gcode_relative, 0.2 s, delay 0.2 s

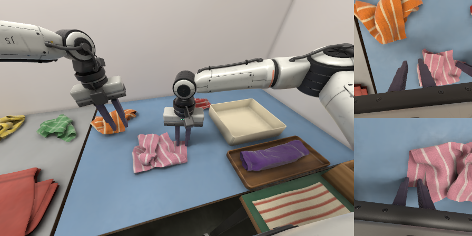R 456 -126 13, 0 0 -100, 30 95 0, 23. L 524 94 109, 0 -9 -100, 6 -99 9, 30. Base. Head -15 42. Camera 150 -22 438, 72 -19 -67, -26 -97 0

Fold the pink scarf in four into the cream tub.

T1 G91 G1 X0.3 Y0.0 Z-1.0 A0.0 B0.0 C0.0 S17.3
